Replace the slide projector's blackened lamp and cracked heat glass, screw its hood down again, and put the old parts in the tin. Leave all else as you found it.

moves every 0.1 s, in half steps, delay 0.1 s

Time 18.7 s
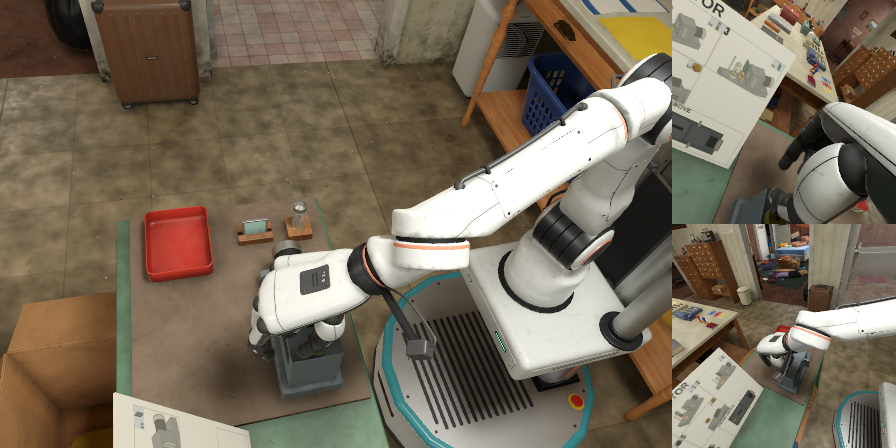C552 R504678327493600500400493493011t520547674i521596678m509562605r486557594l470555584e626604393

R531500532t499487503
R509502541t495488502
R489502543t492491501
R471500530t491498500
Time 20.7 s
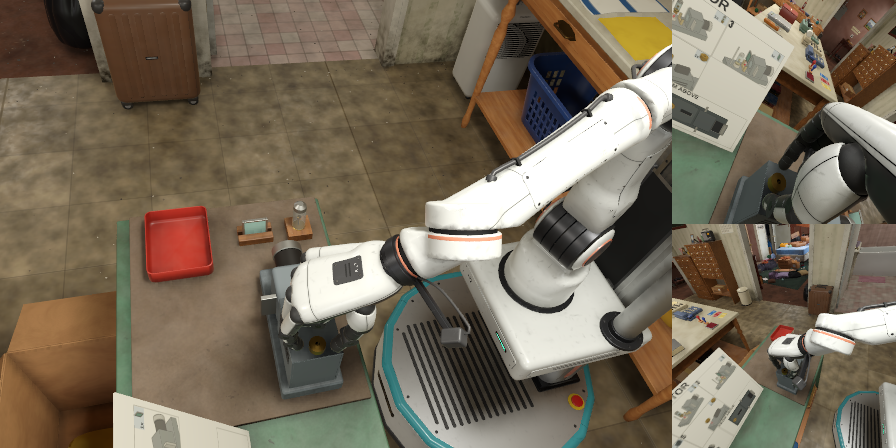C552 R513678331493600500400493494021t522536677i521596678m509562605r486557594l470555584e634603399

R501500503500490500500t500505500i500494500
R501500503500494500500t500505500i501494500
R501500503500494500500t500505500i501493500
R501498503500494500500t500502499i500497499
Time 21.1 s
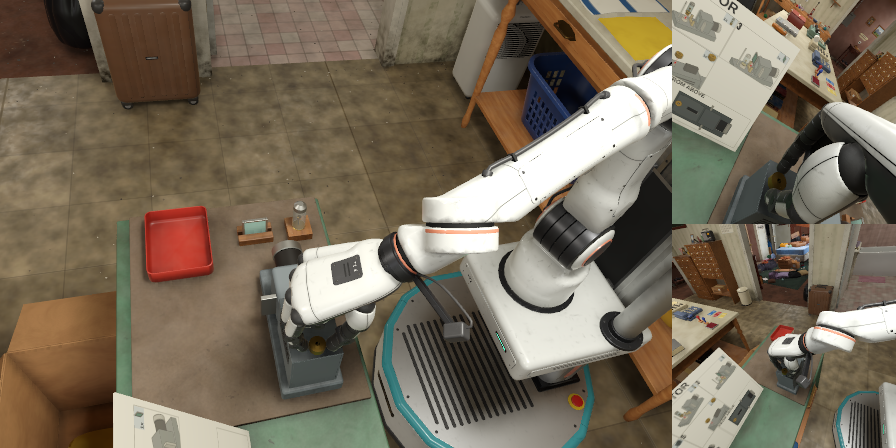C552 R513678331493600500401493488011t522543677i522588679m509562605r486557594l470555584e635603399

R501498503500484500500t500506498i501493498m500500499r500500498l500500499
R501500503498470499500t501511496i502489496m500499495r500500496l501500496
R501498503498460499500t500513497i502486496r500500496
R499496502497458501500m500500495r500500496l501501496
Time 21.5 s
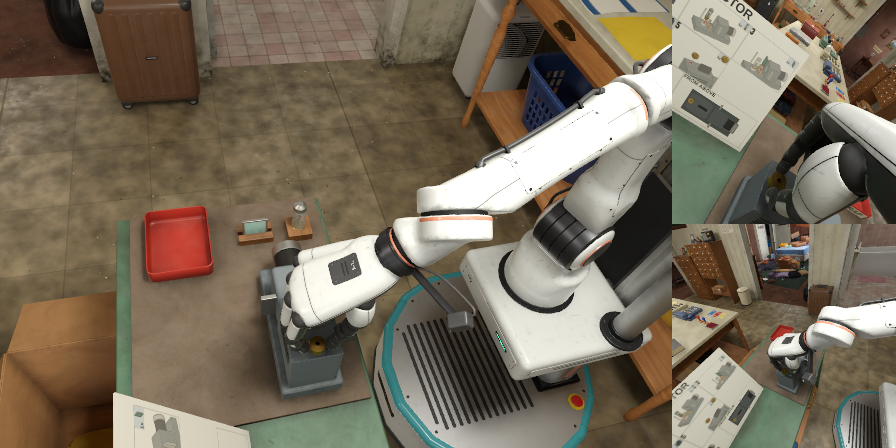C552 R513678331494600499403494475009t522544677i522587678m509562603r486557592l470555583e636603400

R499494502497456501500t501512497m500500495r500500496l501501496
R499494502497456501500t502513496i502488496r500500496
R499496502497454501500m500500496r500501496l500501497
R499496502498454499500m500500496r500501496l500501497
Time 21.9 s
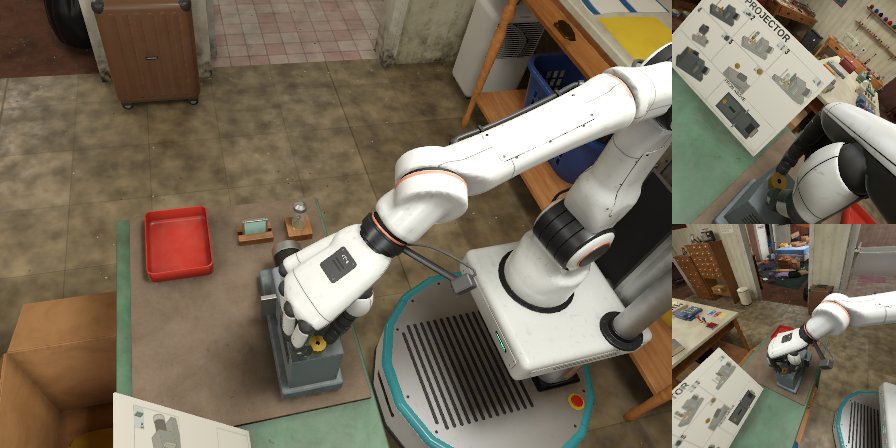C552 R513678331494600497417494445009t521544677i522585678m510562597r486557587l470556578e635603400

R499496502498454499500
R500496500498450499500t503513497m500500496r499501497l500501497
R500496500498446499500
R500496500496446499500i501489497m500501497r499502498l500501498
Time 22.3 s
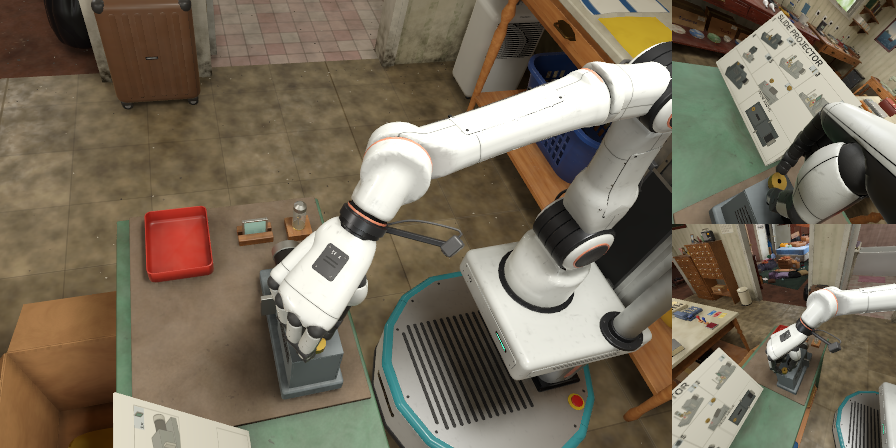C552 R513678331495600496441494419009t521544676i522585678m510562592r486558582l470558574e628603398

R500496500496452499500
R499492502498462499500
R500484500499480497500m499501499r500502499l500501500
R502474501
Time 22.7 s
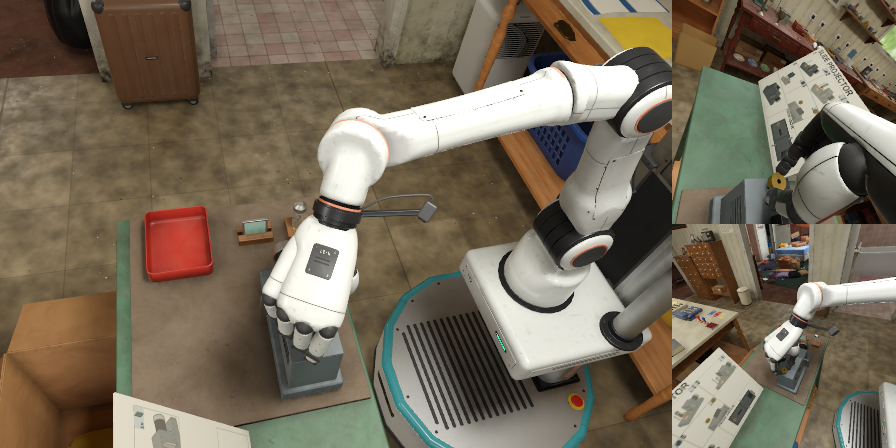C552 R513677331497600494473493404010t522544677i522585678m510563589r486559581l469559572e618605396

R502472501
R502476501500500500500t501513497i502488497r500501499
R502486501
hold
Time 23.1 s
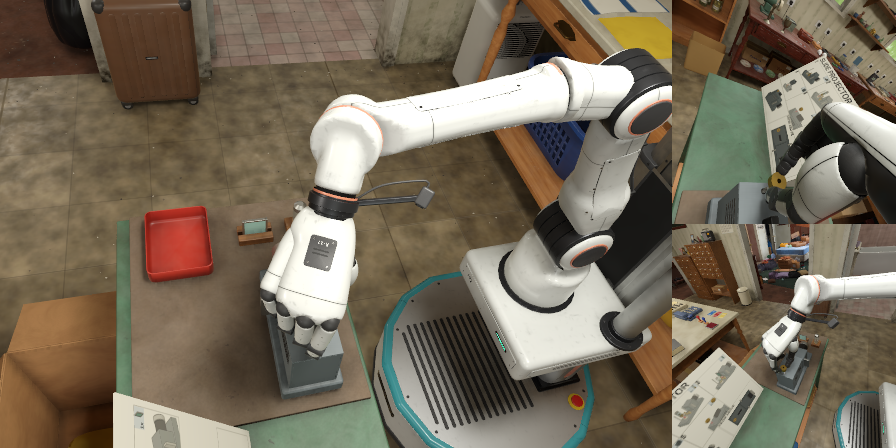C552 R513673331498600493475493403008t522545676i522585678m509564589r486561580l469560572e617606396

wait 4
R502498501
hold
hold
R489498501
R474498502
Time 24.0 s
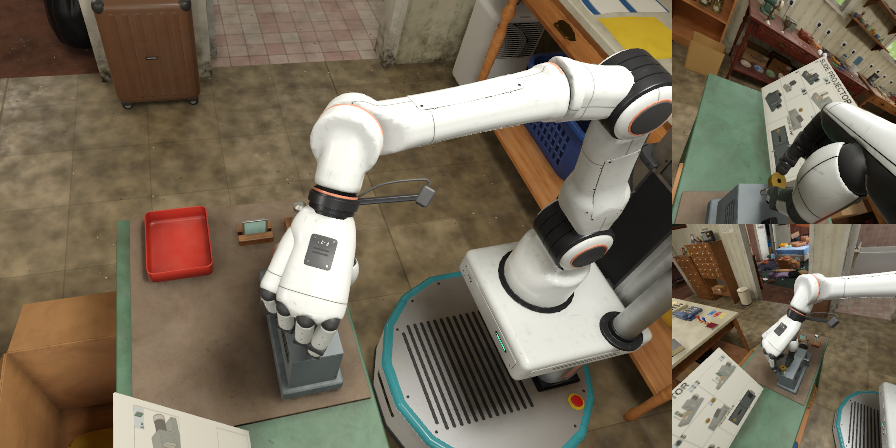C552 R513672331498600493475493403008t522545677i522586679m509564589r486561579l469560572e617606396

R455500501
R441502501
R422504500
R410506503
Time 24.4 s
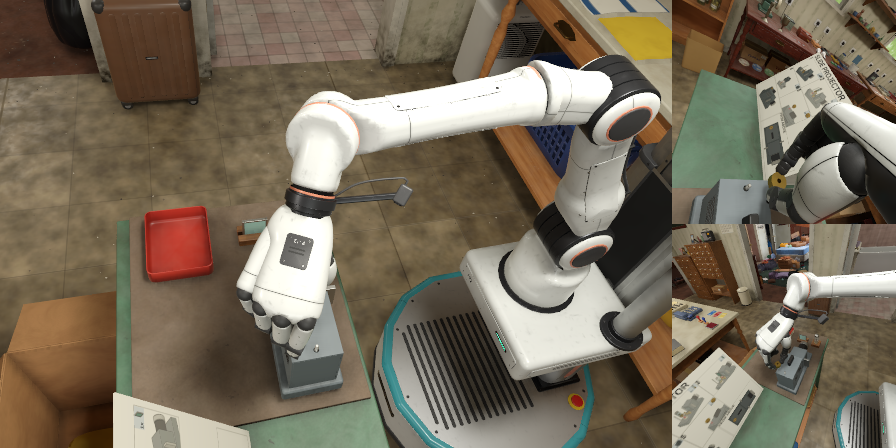C552 R504672330499600493476493403008t522545677i522586679m509564589r486561579l469560572e608609394

R408524502
R417544501
R441570501
R465588503
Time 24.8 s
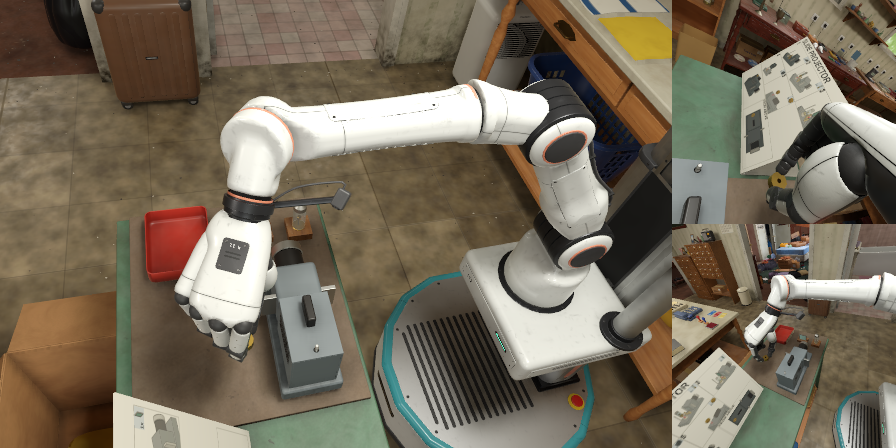C552 R485678330500600494476494403008t521545677i522586679m509564589r486561579l469560572e589619391

R485598501
R496596501
R501586503t503512497i502487496
R503572503
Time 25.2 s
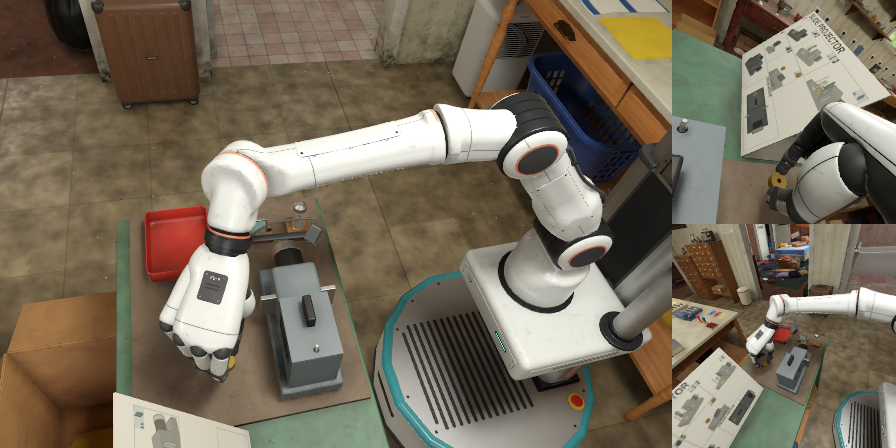C552 R479698330499600494476494403008t521545677i522586679m509564589r486561579l469560572e584623390

R504554501
R504540501
R502528501
R501520503
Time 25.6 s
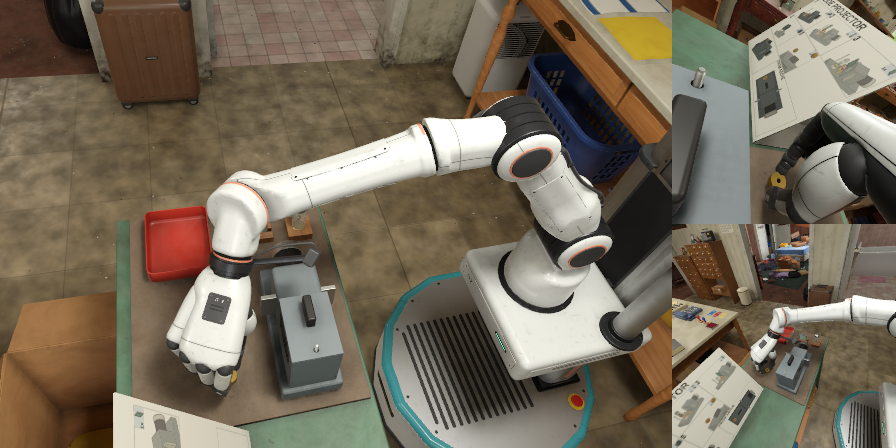C552 R480711330499600493476493403008t523545677i523585679m509564589r486561579l469560572e582625390

R502510501
hold
R502498501
hold
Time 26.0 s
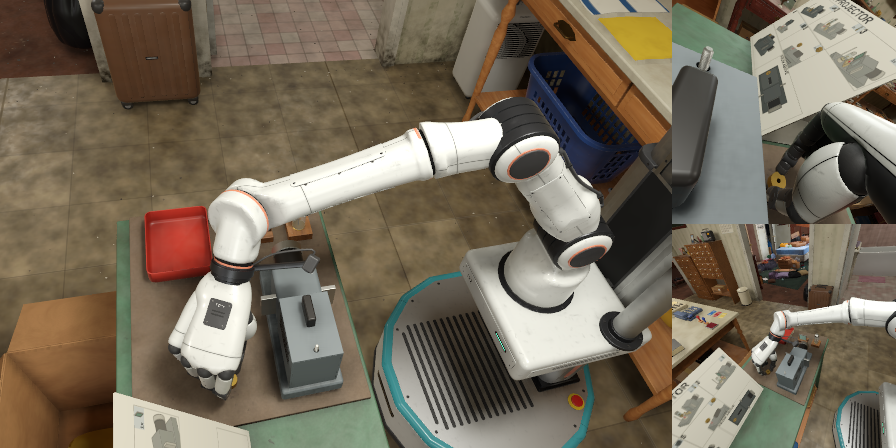C552 R480714330498600493476493403008t523545677i523585679m509564589r486561579l469560572e581625390

Rt501509498i501490497
R501500503t500503499i500497499
Rt500499500i500501500
R502498501t500499500i500501500
R502496501t500499500i500502500
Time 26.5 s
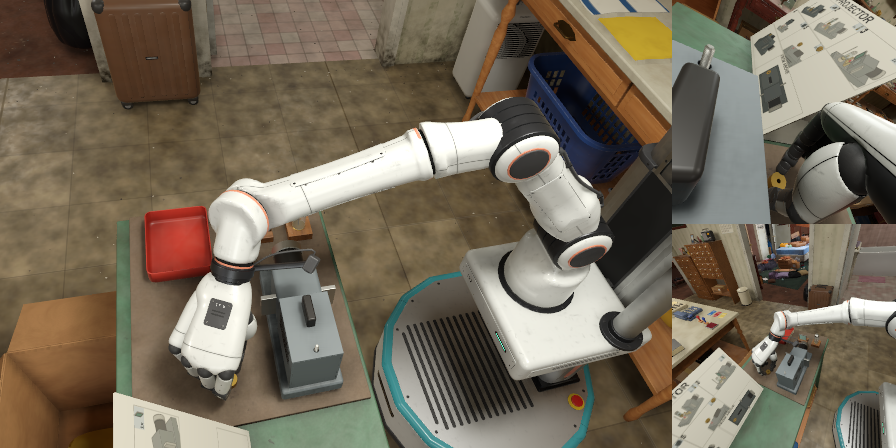C552 R480715330498600493476493403010t522544677i522586679m509564589r486561579l469560572e581625390

R502494501t501498500i500502500
R502492501t500495500i499507500m500499502r500499502l500499502
R502482501t499490500i499511500m500500503r500500505l500500504
R502472501500502500500t499486500i499514500m500498510r500499506l501498505
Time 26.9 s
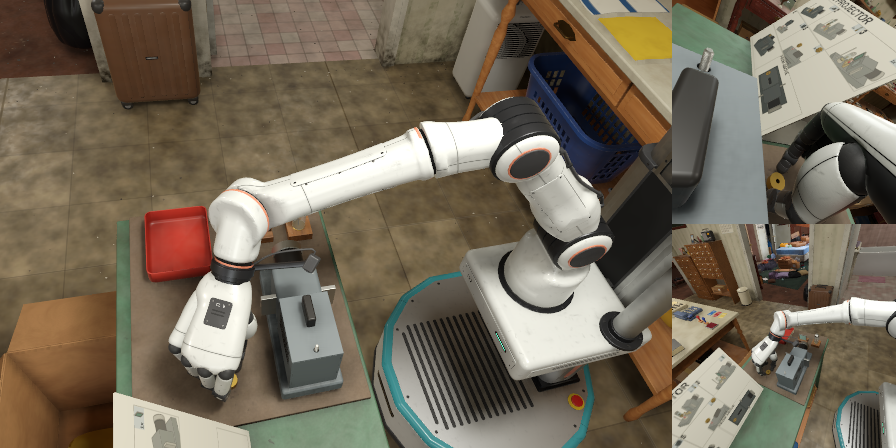C552 R480714330498600493476493403015t523541677i522590679m509564589r486561580l468559573e582625390

R501456503500504500500t500484500i500515500m500499506r500495506l501497508
R501446503500508500500t500483499i500516499m500499510r500496506
R502434501501518498500t500483499i500516499m500500508r500499507l500500502
R502428501499528497500t500483500i500517500l501500502
